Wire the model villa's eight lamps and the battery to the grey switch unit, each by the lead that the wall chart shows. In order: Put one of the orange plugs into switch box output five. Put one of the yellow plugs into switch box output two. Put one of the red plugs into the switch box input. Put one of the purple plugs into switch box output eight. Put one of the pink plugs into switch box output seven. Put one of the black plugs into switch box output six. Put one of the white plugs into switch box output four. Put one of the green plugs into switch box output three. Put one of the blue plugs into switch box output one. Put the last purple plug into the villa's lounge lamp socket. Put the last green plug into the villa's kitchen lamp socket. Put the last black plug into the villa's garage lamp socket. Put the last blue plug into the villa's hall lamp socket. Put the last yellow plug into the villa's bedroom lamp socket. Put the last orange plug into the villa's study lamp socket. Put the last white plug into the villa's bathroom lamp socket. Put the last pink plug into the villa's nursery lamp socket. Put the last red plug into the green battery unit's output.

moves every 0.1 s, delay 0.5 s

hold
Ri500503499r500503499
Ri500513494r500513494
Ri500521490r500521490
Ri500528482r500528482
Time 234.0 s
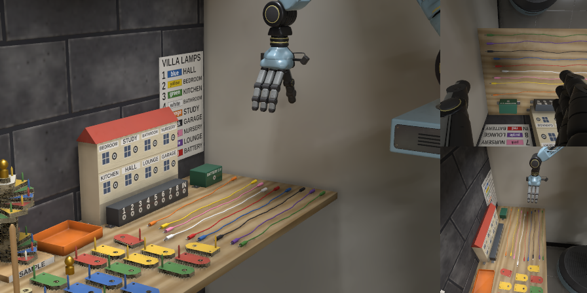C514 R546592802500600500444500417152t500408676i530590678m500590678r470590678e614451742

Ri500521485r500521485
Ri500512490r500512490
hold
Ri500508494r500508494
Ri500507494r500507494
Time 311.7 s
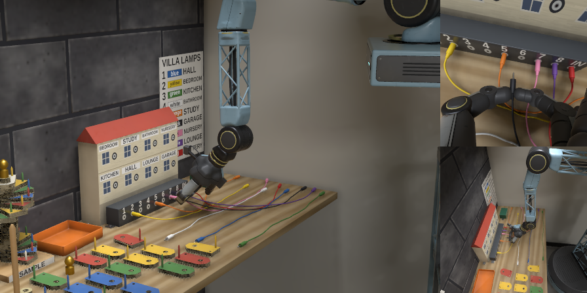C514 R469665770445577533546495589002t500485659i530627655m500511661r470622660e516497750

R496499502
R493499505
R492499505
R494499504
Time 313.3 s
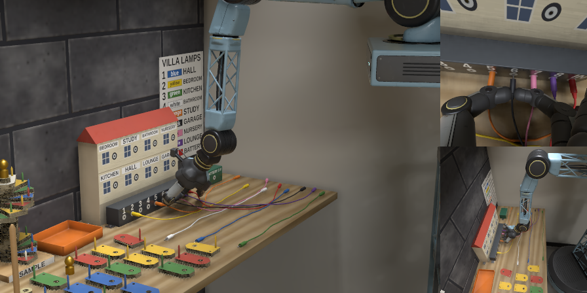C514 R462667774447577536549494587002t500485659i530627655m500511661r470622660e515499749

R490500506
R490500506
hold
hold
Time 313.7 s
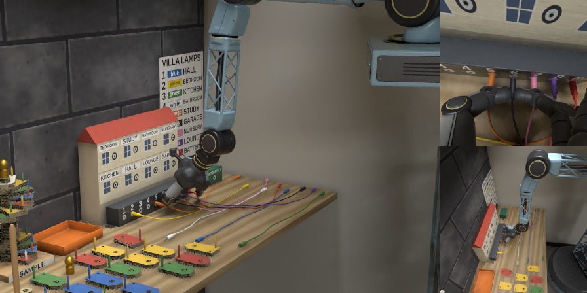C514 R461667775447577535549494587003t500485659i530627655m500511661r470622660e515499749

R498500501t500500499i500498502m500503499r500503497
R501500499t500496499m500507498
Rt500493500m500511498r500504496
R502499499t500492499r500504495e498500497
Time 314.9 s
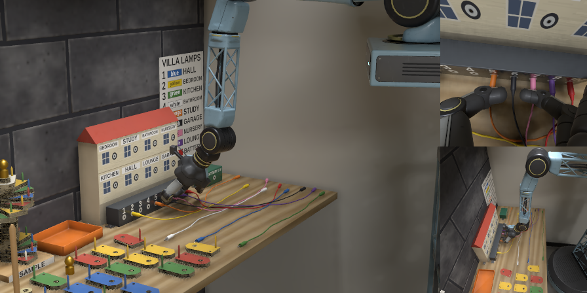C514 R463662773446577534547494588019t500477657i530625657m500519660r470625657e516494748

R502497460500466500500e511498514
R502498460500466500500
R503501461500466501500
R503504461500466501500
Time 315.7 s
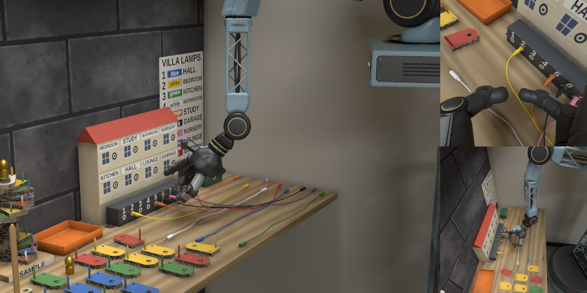C514 R469654742437576487469490594016t500479658i530625657m500518660r470624658e523486757

R501511474500478500500
R500506484500486500500
R501503492500493500500
hold
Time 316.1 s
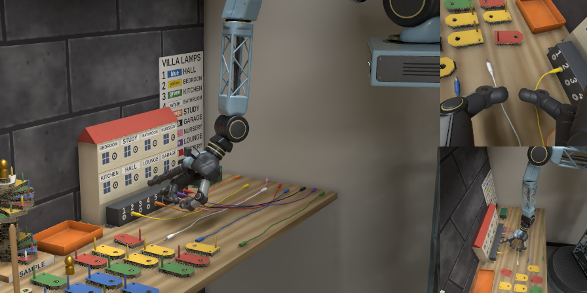C514 R470657726448576461431489571016t500479658i530625657m500518660r470624658e522490757

hold
hold
R498503498500499500500
R496507494500498500500
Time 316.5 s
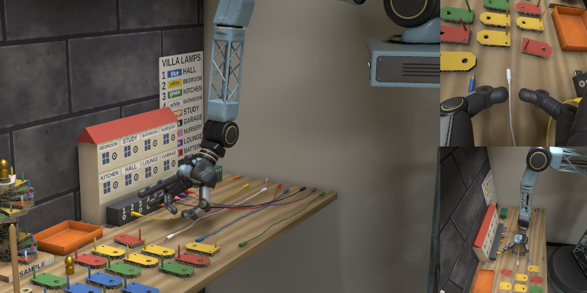C514 R470660718458576451417488554016t500479658i530625657m500518660r470624658e518493752

R493513490500496500500
R491517488500496500500
R490520487500496500500
R491520487500496500500
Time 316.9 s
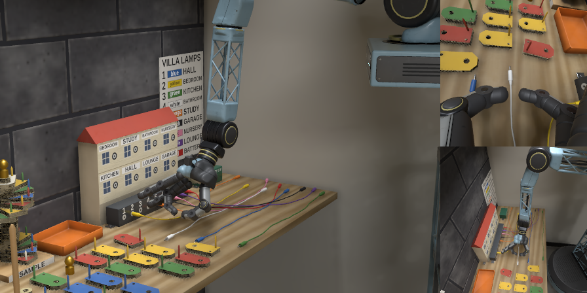C514 R470660718458576451416489554016t500479658i530625657m500518660r470624658e518493752

R494516492
R497512495
R499506499
hold
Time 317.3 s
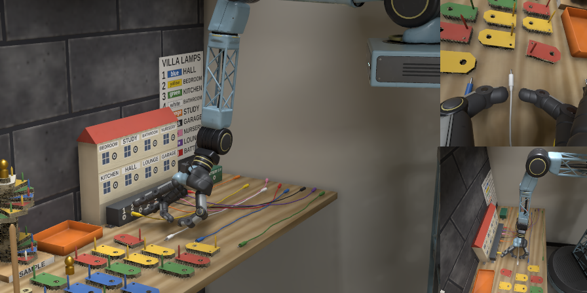C514 R467667713461576448414489549016t500479658i530625657m500518660r470624658e515500748

hold
hold
R500501500t500502501m500496500r500501499
Rt500504501m500495500
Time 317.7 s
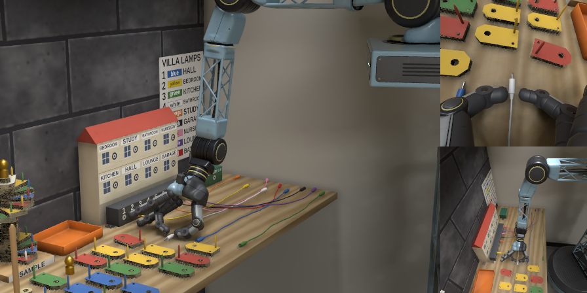C514 R466672711462576447412489547016t500479657i530625657m500518660r470624658e513506746

Rm500495500
Rt500504500m500495500
Rt500504500m500495500
Rt500504500m500495500
Rt500504500m500495500
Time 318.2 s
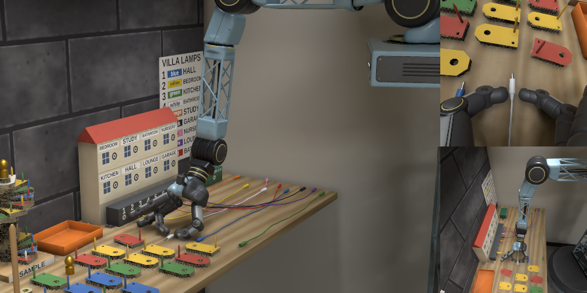C514 R466672711462576448413489547014t500480657i530625657m500517660r470624658e513505746

Rt500502498i500499501m500494496r500501499
Rt500508494i500496503m500484489r500498502
Rt500514490i500492506m500476482r500494505
Rt500516489i500492507m500474481r500491508
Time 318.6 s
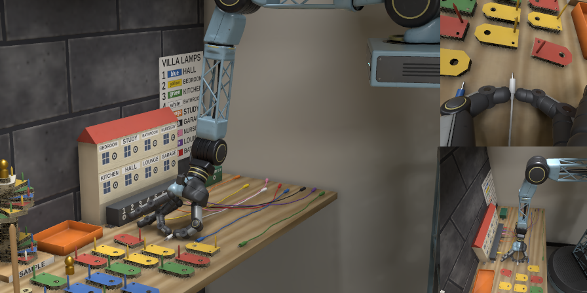C514 R466672711462576448413489547004t500484658i530625657m500511660r470624658e513505746

Rt500518489i500492506m500473481r500490508
Ri500492506m500473480
R501502499t500518488i500491506r500489508
hold
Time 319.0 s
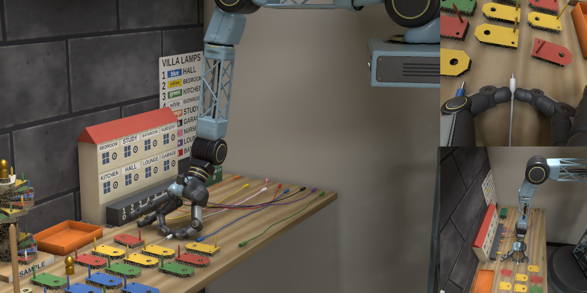C514 R465672711462576448413489547003t500484658i530622659m500510660r470623659e513505746

hold
hold
Ri500507496r500508493
Rr500510491
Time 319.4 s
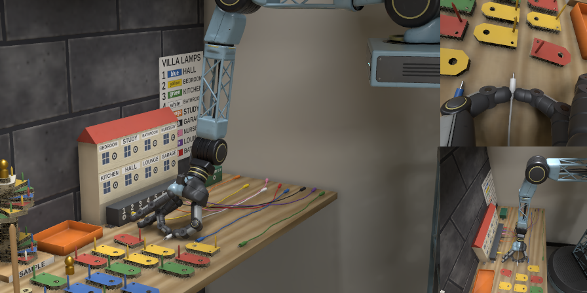C514 R465672711461576448413487547003t500484659i530609669m500510661r470618663e514505746

hold
Ri500506496r500510491
Ri500506496r500510491
Ri500506496r500510491
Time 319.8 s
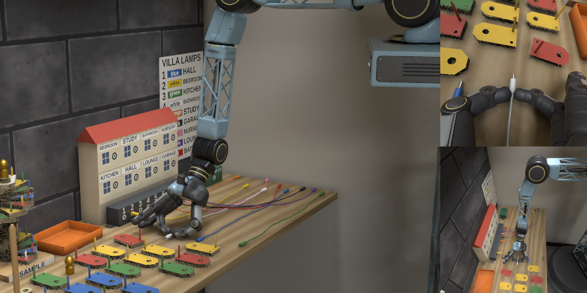C514 R465672711460576449413486547003t500484659i530603673m500510661r470615665e514505747

Ri500506495r500503497
hold
hold
R502495502
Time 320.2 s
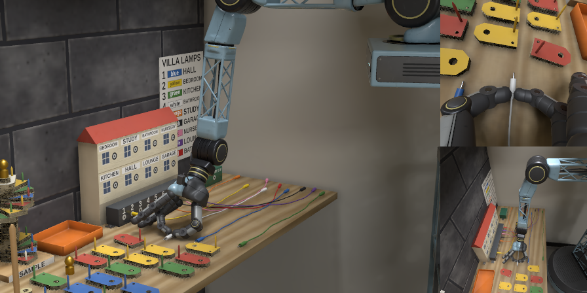C514 R465672711461576448413488547003t500484659i530608670m500510661r470621660e513505746

R503487506500502500500
R502477515500510501500
R501472522500519501500e521474529
R501476524500523501500e525478533
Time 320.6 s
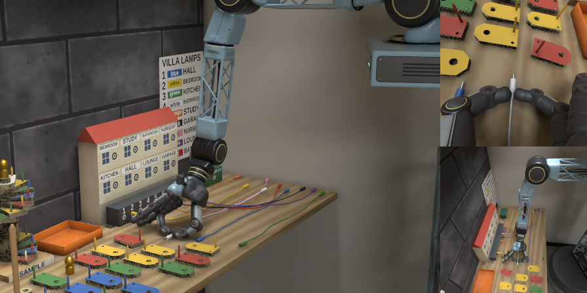C514 R465672711462576448413489547003t500484659i530611668m500510661r470624658e513505746

R499484521500523501500
R498491518500523500500
R496492519501526500500e486487478
R497494521501528500500e473487458
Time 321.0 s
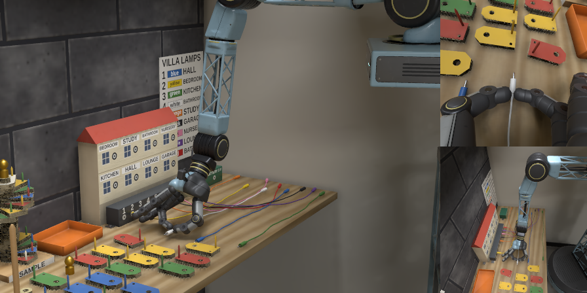C514 R466666715457576451417488555003t500484659i530610669m500510661r470622659e517498752

R496496522502529501500e470493452
R495498524502531501500e477496461
R495500526502532501500
R495502527502533500500
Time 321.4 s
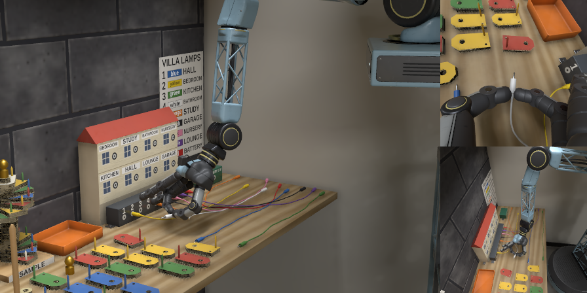C514 R465660724443576468439488579003t500484659i530610669m500510661r470622659e520492755

R494505525503534500500
R493508524503534500500
R493511524503533500500
R490514526502532500500
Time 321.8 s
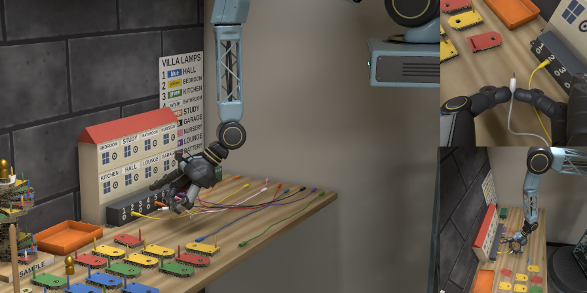C514 R464658734435576494476487596003t500484659i530610669m500510660r470622659e512490741

R487516525502528499500e484519464
R485515519502519499500e488517472
R485511512502509500500e493515484
R492506506501503500500e497508493
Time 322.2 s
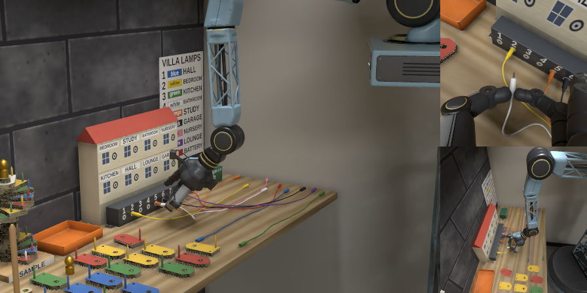C514 R461660745440576525521485597003t500484659i530610669m500510660r470622659e507493731

R496501502
hold
hold
hold
